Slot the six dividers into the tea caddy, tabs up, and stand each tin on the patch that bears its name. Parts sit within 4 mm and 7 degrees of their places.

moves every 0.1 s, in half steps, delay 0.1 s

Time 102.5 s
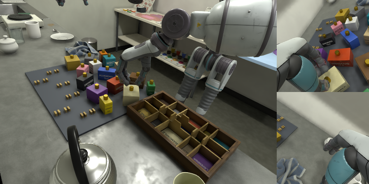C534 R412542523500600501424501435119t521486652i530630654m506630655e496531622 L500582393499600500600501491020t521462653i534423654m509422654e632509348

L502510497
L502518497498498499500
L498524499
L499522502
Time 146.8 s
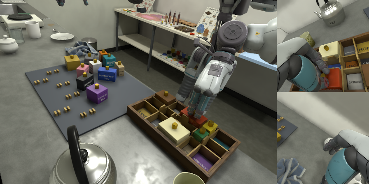C534 R412542523500600501424501435119t521486652i530630654m506630655e496531622 L555588364498600498546503589008t521457653i534429655m509428654e675511350

Lt500501500i500499500m500499500
L500496500t500503500i500497500m500496500
L500492500t501508500i500491499m500492500
L500480500t501509500i500489499m500488500
L497470500t501506500m500493500
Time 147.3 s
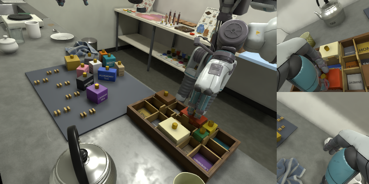C534 R412542523500600501424501435119t521486652i530630654m506630655e496531622 L555587364498600498546503589019t521462653i534424655m509422654e675511350

L490464503500504500500t500502500i500497500m500498500
L480466507501506498500
L457470515501512498500
L432476522500518500500e444496489
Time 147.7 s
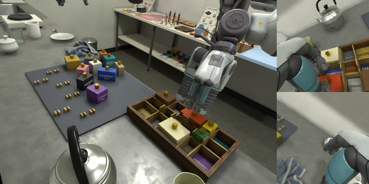C534 R412542523500600501424501435119t521486652i530630654m506630655e496531622 L552579365499600498549502587028t521466653i534418654m509418654e674509350

L412486530500524500500
L399494533500528500500
L395500535500532500500
L395500535500534500500e415506498
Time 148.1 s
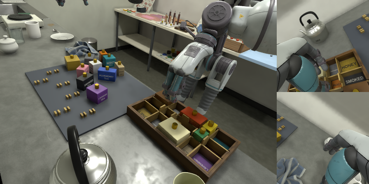C534 R412542523500600501424501436119t521486652i530630654m506630655e496531622 L533577371499600498564502577028t521466653i534418654m509418654e660510348

L395498535500534500500e416500500
L394498534500536503500e416500503
L395500535502536501500e418502507
L396502533500534500500e417504509
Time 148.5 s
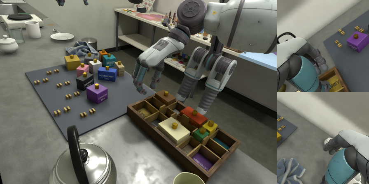C534 R412542523500600501424501435119t521486652i530630654m506630655e496531622 L511577378499600499581501558027t521466653i534418654m509418654e641511347

L394496534499534502500e416500513
L395502535500534503500e414500516
L394498534500532503500
L396500533500530503500
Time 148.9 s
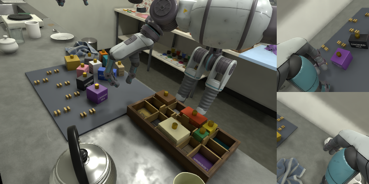C534 R412542523500600501424501435119t521486652i530630654m506630655e496531622 L488577385500600499593501537027t521466653i534418654m509418654e622511350

L406510531502526501500
L422520525500522500500
L449522515499514502500e457506518
L475520507500508503500
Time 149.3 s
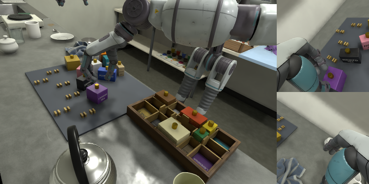C534 R412542523500600501424501436119t521486652i530630654m506630655e496531622 L470579391500600499598500519027t521466653i534418654m509418654e605512355

L494514501
L500514500
hold
hold
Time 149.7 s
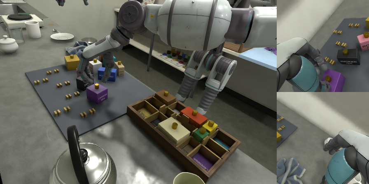C534 R412542523500600501424501435119t521486652i530630654m506630655e496531622 L468582391499600499599501517027t521466653i534418654m509418654e602513357

L500500500
hold
L500502500t500497500i500501500m500501500
L500514500t500494500i500505500m500504500
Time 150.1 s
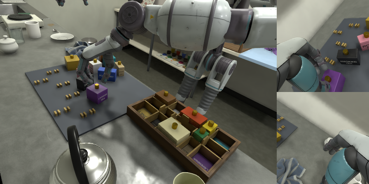C534 R412542523500600501424501435119t521486652i530630654m506630655e496531622 L468582391499600499599501517027t521466653i534418654m509418654e602514357

L499528502
L499530502t500495500i500505500m500504500
L500520500t500495500i500505500m500504500
L500508500i500505500m500504500
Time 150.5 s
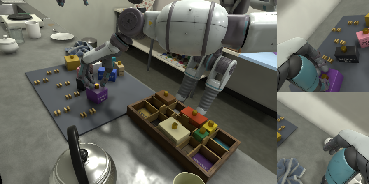C534 R412542523500600501424501435119t521486652i530630654m506630655e496531622 L468587391499600500598501517016t521460653i534424655m509422654e602516357

Lt500495500i500505500m500504500
Lt500495500i500505500m500504500
Lt500500499i499500500m500504501
L500502500t500501499m500504500
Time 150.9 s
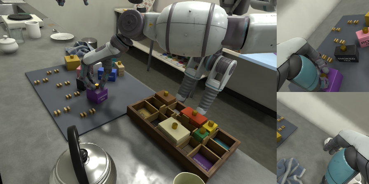C534 R412542523500600501424501435119t521486652i530630654m506630655e496531622 L468588391499600499598501517008t521456654i535428655m509427654e602517357

Lt500496499i499503499m501500500
Lt501492499i500505499m500500499
Lt501488497i499507498m500501498
Lm500503498
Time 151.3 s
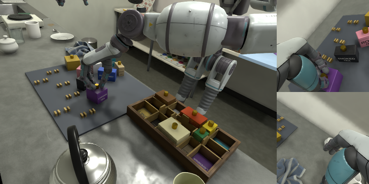C534 R412542523500600501424501435119t521486652i530630654m506630655e496531622 L468588391499600499598501517007t521456654i534428655m509428655e602517357

Lt501489497m500504498
L500496500t501490497
L500488500
L500470500
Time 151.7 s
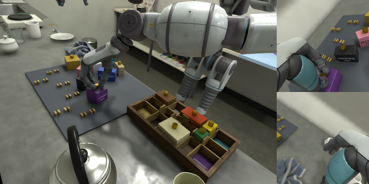C534 R412542523500600501424501435119t521486652i530630654m506630655e496531622 L468588391499600500598501517006t521454653i534428655m509428654e602517357

L500450500e499468494
L502434497
L508428493500498500500
L522438484500492500500
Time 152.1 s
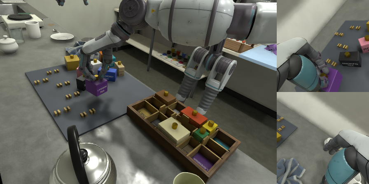C534 R412542523500600501424500435119t521486652i530630654m506630655e496531622 L468576391499600499598502517006t521454653i534428655m509428654e602511356

L537452470500484500500
L560466452500474500500e554478477
L578482438501466498500e569484473
L585490431501462498500e578490475
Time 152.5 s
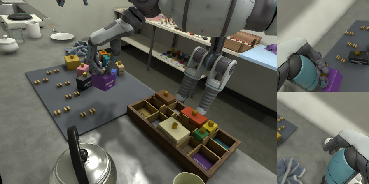C534 R412542523500600501424501435119t521486652i530630654m506630655e496531622 L478567383498600499595502531006t521454653i534428655m509428654e610506353

L586498429501462498500e577498479
L584498432498462499500e572496483
L582502436498460499500e567498487
L578502438500460497500e561498490
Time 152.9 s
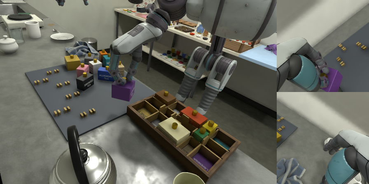C534 R412542523500600501424500435119t521486652i530630654m506630655e496531622 L496566369499600499583502556006t521454653i534428655m509428654e627505348

L576500437500460497500e560496492
L578502438500462497500e559496494
L579504436498460499500e558498495
L577500435500460500500e555496496
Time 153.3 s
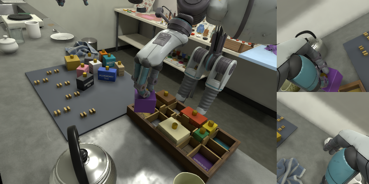C534 R412542523500600501424501435119t521486652i530630654m506630655e496531622 L513567356500600499563501577006t521454653i534428655m509428654e640505346

L577498435501460498500e554494497
L580500434500462497500t502491497e554494500
L581498433498462499500e556492501
L585502431498462499500e558494502
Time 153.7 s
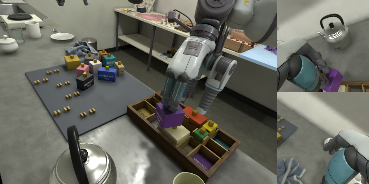C534 R412542523500600501424500435119t521486652i530630654m506630655e496531622 L529566343499600499539501592006t521454653i534428655m509428654e653504346

L587508432500462497500e555498503
L580510434501466498500e551496505
L571522443501470498500e542500506
L548526461498480499500
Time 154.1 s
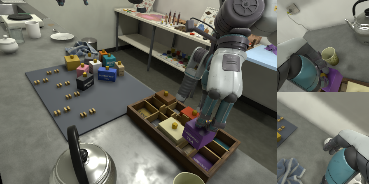C534 R412542523500600501424500435119t521486652i530630654m506630655e496531622 L547568329500600500514500599006t521455653i534428655m509428654e665503347

L524522480498490499500
L508520493
L501516498
L500508500
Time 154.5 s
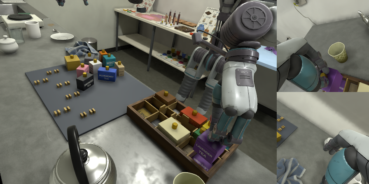C534 R412542523500600501424501435119t521486652i530630654m506630655e496531622 L552573325500600499507501600006t521455653i534428655m509428654e669504348

L500502500
hold
hold
L502502501499498504500
L503506502500498507500
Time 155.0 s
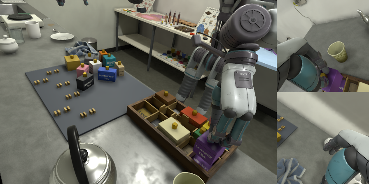C534 R412542523500600501424501435119t521486652i530630654m506630655e496531622 L552574325501600499507501600006t521455653i534428655m509428654e669505348

L503516502
L502522501
L500530500
L500534500
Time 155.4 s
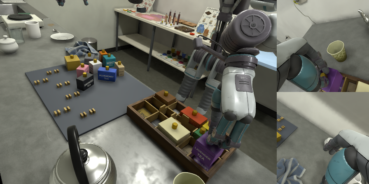C534 R412542523500600501424501435119t521486652i530630654m506630655e496531622 L553577326497600499506501600006t521455653i534428655m509428654e670506348

L500538500
L500538500
L500532500e494506501
L500524500e496502499
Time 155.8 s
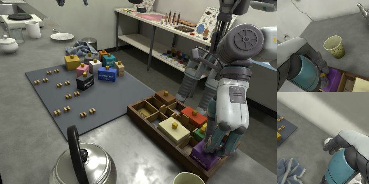C534 R412542523500600501424501435119t521486652i530630654m506630655e496531622 L553585325498600499506501600006t521455653i534428655m509428654e670509349

L500512500
hold
hold
hold
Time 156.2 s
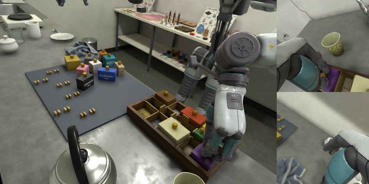C534 R412542523500600501424501435119t521486652i530630654m506630655e496531622 L553588326497600499506501600006t521455653i534428655m509428654e669509349

L498500499500498500500t502493499i499505499
Lt501498500i500502500m500501500
Lt500501500i500499500m500499500
hold
Li500499500m500499500
Lt500501500i500499500m500498500
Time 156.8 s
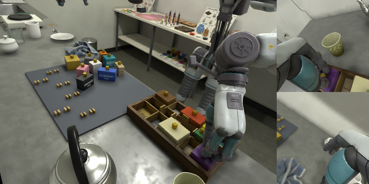C534 R412542523500600501424501435119t521486652i530630654m506630655e496531622 L553588325498600499505501600009t521456653i534427655m509427654e669509349

L500498500t500503500i500496500m500496500
L500492500t500508500i500491500m500492500
L499478502t501510500i499489499m500490500
L498466503500502500500t501507500i500494499m500494500
L492464507500504500500i500499500m500499501
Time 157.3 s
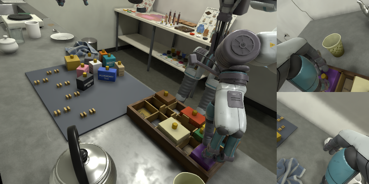C534 R412542523500600501424501435119t521486652i530630654m506630655e496531622 L553586325497600499505501600023t521463653i534419655m509420654e669509349

L484466515500506500500
L462470532500512500500m500501500
L441476551500520500500e458494494
L423488565501526498500e441498492
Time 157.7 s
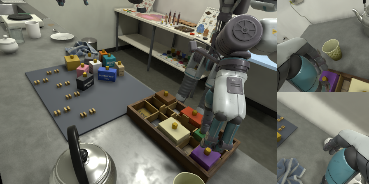C534 R412542523500600501424501435119t521486652i530630654m506630655e496531622 L549578329497600499510502599027t521466653i534418655m509418655e667507348

L415496572498530499500e435506495
L413502575498532499500e431510497
L416498575500532500500e431508499
L416498575500534500500e432508502
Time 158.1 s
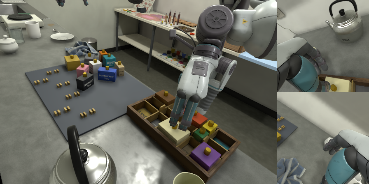C534 R412542523500600501424501435119t521486652i530630654m506630655e496531622 L531577343498600499531502595027t521466653i534418655m509418654e654508347

L416500575500536500500e430508504
L413500575500536500500e429506505
L413502575502536501500e430506508
L413498575502536501500e429504510
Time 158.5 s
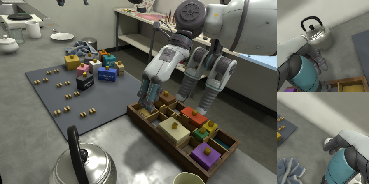C534 R412542523500600501424501435119t521486652i530630654m506630655e496531622 L513577359499600499554502584027t521466653i534418655m509418654e638509347

L416498575500536500500e429504513
L416500575500538500500e427504516
L414498574500538500500e425502517
L414500574500536500500e425502522
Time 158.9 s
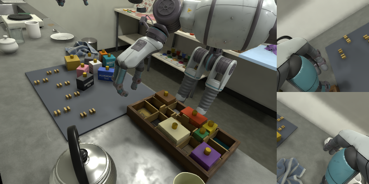C534 R412542523500600501424501435119t521486652i530630654m506630655e496531622 L495577375499600499574501567027t521466653i534418655m509418654e622510350

L415502576500534500500e422504525
L413498575500534503500e423500528
L415500576500534503500e423502531
L414498574499532502500e422502535
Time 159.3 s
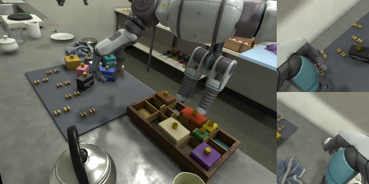C534 R412542523500600501424501436119t521486652i530630654m506630655e496531622 L476577390500600499589500546027t521466653i534418655m509418654e605510355

L415500572500530500500e421502541
L421510568502526501500e428506541
L432518559500522503500e439510540
L457522538499516502500
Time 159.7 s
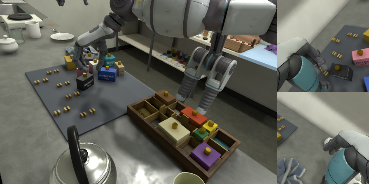C534 R412542523500600501424501436119t521486652i530630654m506630655e496531622 L458577405500600499597500525027t521466653i534418655m509418654e588510363

L480520517
L495518504502502501500
L500514500
hold
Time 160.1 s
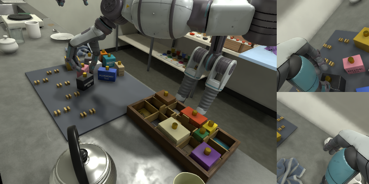C534 R412542523500600501424501435119t521486652i530630654m506630655e496531622 L452582411500600499598501518028t521466653i534418655m509418654e582513367

hold
hold
L497516500t500497500i500505500m500503500
L496530499500502500500t500495500i500506500m500505500
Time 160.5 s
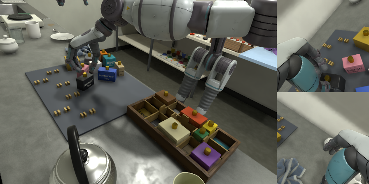C534 R412542523500600501424501435119t521486652i530630654m506630655e496531622 L452582411499600499598501518028t521466653i534418655m509418654e583513367

L497532500i500506500
L497520500t500496500i500507499m500505500
Lt500496500i500506500m500505500
Lt500496500i500506500m500505500
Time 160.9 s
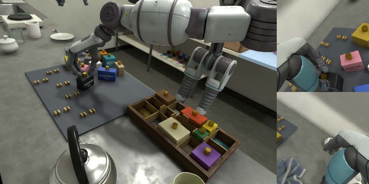C534 R412542523500600501424501435119t521486652i530630654m506630655e496531622 L451588411499600499599501517017t522461653i534425655m509423654e582516368

Lt500501500i500505500m500505500
Li500501499m500505500
Lm500505500
Lm500505500
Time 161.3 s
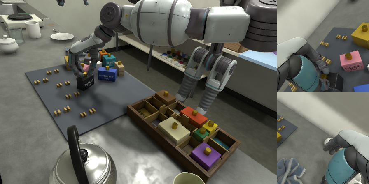C534 R412542523500600501424501435119t521486652i530630654m506630655e496531622 L451588411499600499599501517011t521461653i534431655m509429654e582516368

Lt500496499i499502500m500500499
Lt501492499i499504500m500501499
Lt501489498i499505499m500502498
Lt501491498
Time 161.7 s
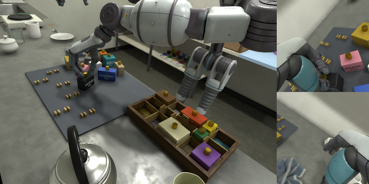C534 R412542523500600501424501435119t521486652i530630654m506630655e496531622 L451588411499600499599501517010t521461653i534431655m509431654e582516368

L500498500t500494498
L500490500
L500472500i499503499m499502499
L500452500t501495499e501470491
